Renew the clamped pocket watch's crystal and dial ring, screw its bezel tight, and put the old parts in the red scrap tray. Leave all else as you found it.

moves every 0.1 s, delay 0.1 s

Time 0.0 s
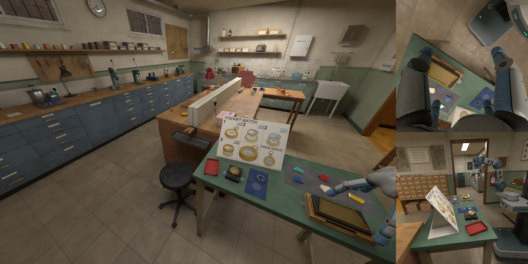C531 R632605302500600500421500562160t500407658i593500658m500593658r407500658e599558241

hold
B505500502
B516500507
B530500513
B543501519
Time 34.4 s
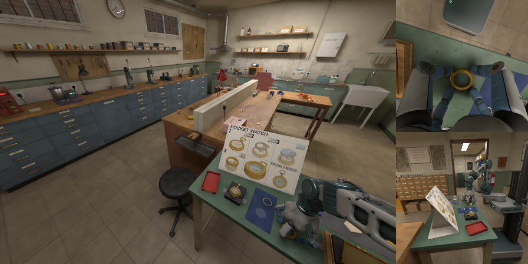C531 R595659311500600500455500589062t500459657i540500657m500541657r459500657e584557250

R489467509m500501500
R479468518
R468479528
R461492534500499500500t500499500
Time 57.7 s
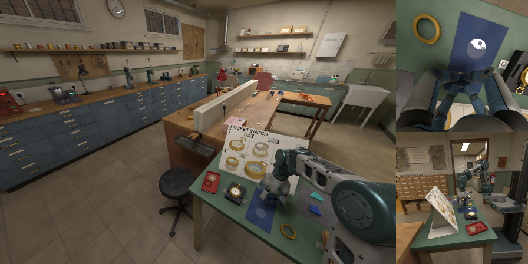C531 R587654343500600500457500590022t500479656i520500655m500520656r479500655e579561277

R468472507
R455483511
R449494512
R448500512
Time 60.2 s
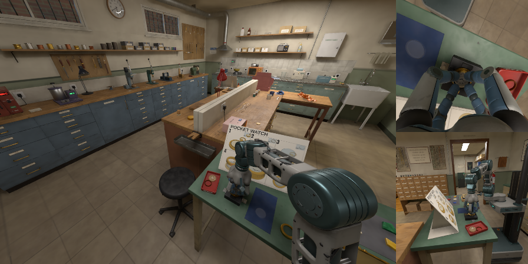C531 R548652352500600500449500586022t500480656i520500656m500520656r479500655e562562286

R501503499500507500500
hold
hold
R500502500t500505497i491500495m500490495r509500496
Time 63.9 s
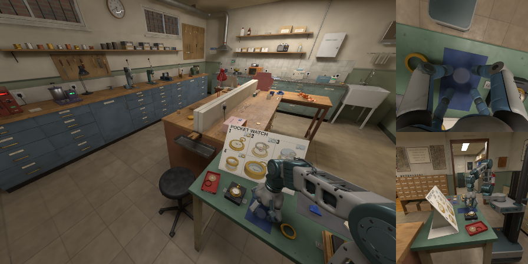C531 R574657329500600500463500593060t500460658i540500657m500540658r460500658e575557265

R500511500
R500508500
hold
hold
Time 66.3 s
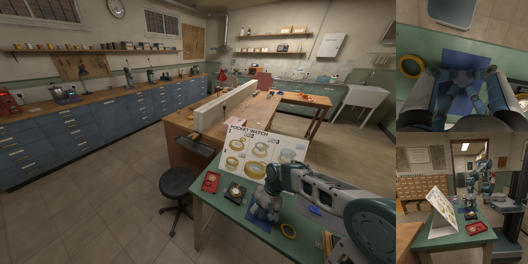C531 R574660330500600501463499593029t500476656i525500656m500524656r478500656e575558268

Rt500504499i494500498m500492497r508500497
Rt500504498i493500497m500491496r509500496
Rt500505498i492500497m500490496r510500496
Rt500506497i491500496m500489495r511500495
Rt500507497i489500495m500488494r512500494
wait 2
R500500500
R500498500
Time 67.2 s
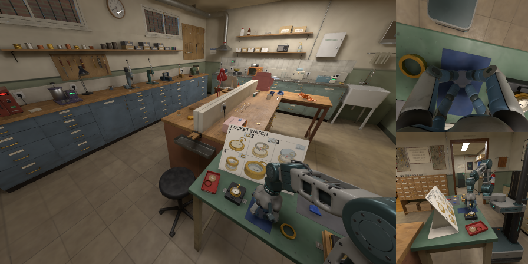C531 R574660330500600500463500593027t500477656i524500655m500523656r478500656e575558268

R500494500t500506497i491500496m500489495r511500495
R500489499t500504499i494500498m500492497r508500497
R499482500500499500500
R498476502
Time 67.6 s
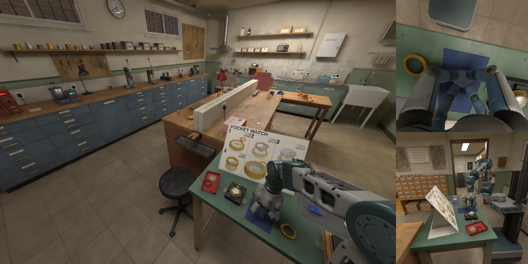C531 R574657329500600500463500593027t500477656i524500656m500523656r478500656e575557266

R491471509500498500500t500505498i493500497m500491496r509500496
R483471516t500506497i491500496m500489495r511500495
R473480525500499500500i489500495m500488494r512500494
R466492531500498500500t500507497m500487494r513500494
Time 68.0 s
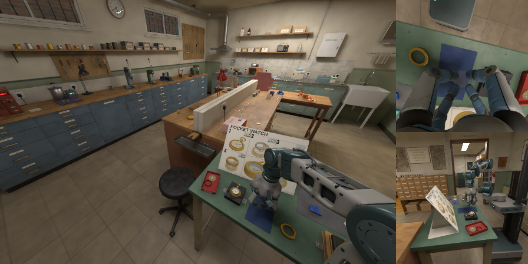C531 R568645334500600500461500592027t500477656i524500656m500523656r478500656e573557265

R464499533
R466501531500499500500t500506497i490500496m500489495r511500495
R472502525500499500500t500507497i489500495m500487494r513500494
R479505519500498500500
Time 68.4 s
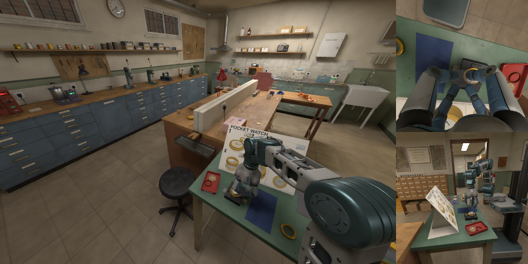C531 R553644348500600499459501591027t500477656i524500656m500523656r478500656e565559278

R488507511t500506497i491500496m500490495r511500495
R495507505501499500500t500505498i493500497m500491496r509500496
R499504501t500504498i494500497m500492496r508500496
hold
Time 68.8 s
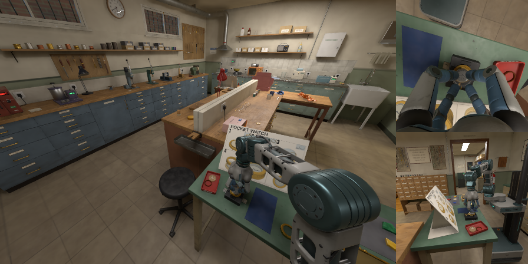C531 R549647352500600500457501590027t500477656i524500656m500523656r478500656e562561284

hold
hold
R500502500
R500504500
R500505500
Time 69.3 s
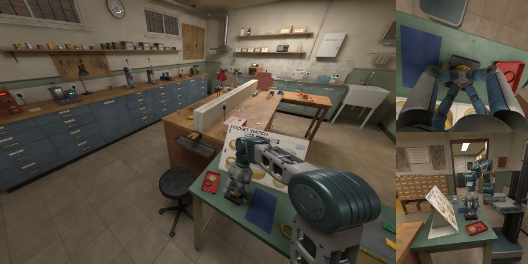C531 R549647352500600500457500590027t500477656i525500655m500523656r478500656e562561284

R500505500500499500500
R500505500500495500500
R500505500500491500500
R500505500500489500500
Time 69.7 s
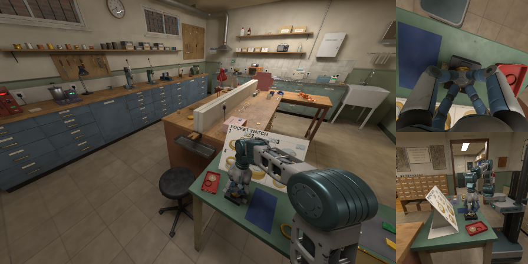C531 R549650352500600500452500588027t500477656i525500655m500523656r478500656e562561285

R500505500500491500500
R500503500500507500500i493500497m500491496r509500496
R500502500500521500500t500505498i492500497m500490496r510500496
R500502500500518500500t500506497i490500496m500489495r511500495
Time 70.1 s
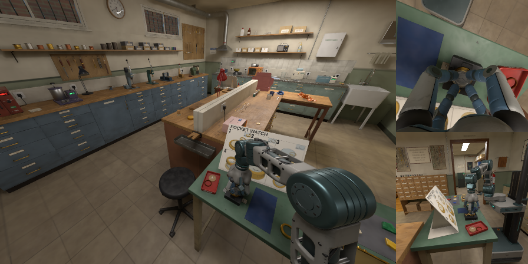C531 R549651352500600500453500588027t500477656i525500655m500523656r478500656e562562286

Rt500507497i489500495m500487494r513500494
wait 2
R501501500t500505498i491500496m500489495r510500495
R501500500t500497500i500500499m500499499r500500499
Rt500488501i510500501m500510501r488500501
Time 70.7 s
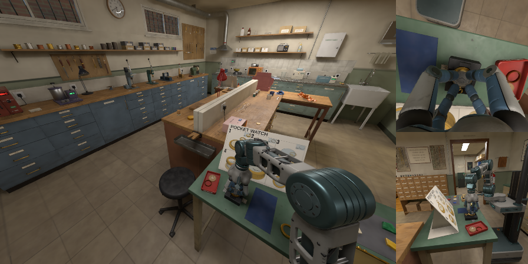C531 R549651352500600500463500593027t500477656i525500655m500523656r478500656e561561285

R500500499t500485502i513500502m500515502r484500502
Ri512500503r485500502
Rr492500501
Ri503500500r497500500
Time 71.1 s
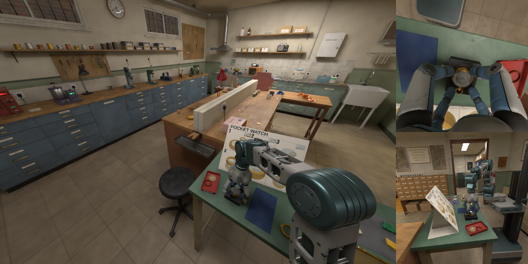C531 R549651352500600500463500593054t500463657i536500657m500536657r464500657e561561285

Ri501500500m500501500
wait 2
R500495500
R501490499
R507486494
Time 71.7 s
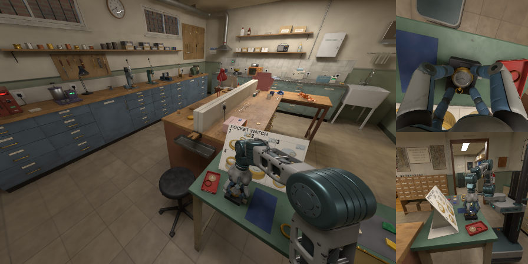C531 R549650352500600500463500593057t500462658i538500658m500538658r462500657e561561285

R515484488
R525488479
R532494471t500494500i505500500m500506500r494500500
R537498467
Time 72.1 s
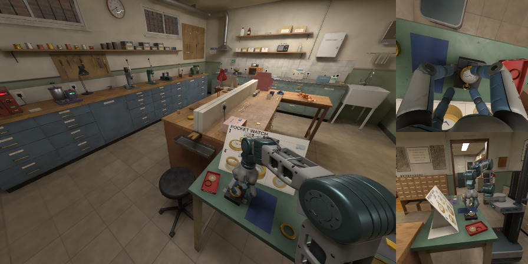C531 R555644347500600500463500593057t500462658i538500658m500538658r462500657e565559278

R539499466
R539500466i502500500e521497467
R539500466
R540500465
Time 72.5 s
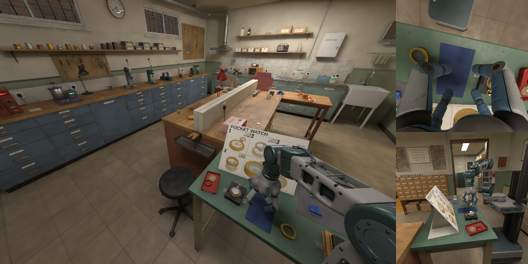C531 R571644332500600500463500593068t500456658i543500658m500544658r456500657e574557263

R539500466
R538503467
R534508470
R524516479
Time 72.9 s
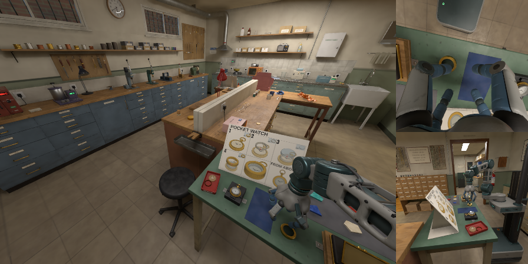C531 R589644317500600500463500593069t500456658i543500658m500544658r456500657e580557249

R513521489
R505519496
R502513499
R500506500
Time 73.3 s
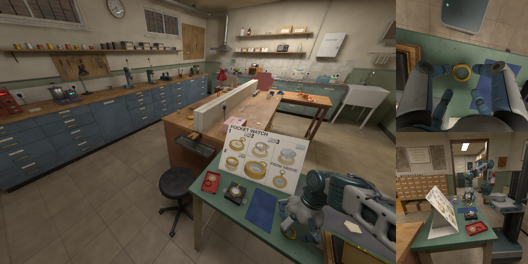C531 R596652311500600500463500593069t500456658i543500658m500544658r456500657e582557247

hold
R499500500
R500500500
hold
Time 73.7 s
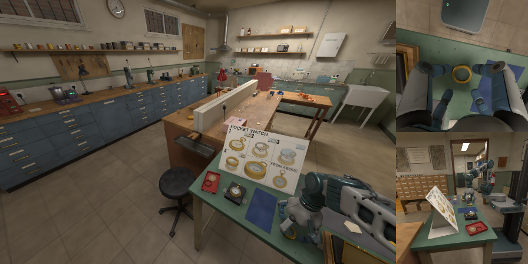C531 R596654311500600500463500593069t500456658i543500658m500544658r456500657e582557248

R500503500
R500507500
R500511500
R499515500
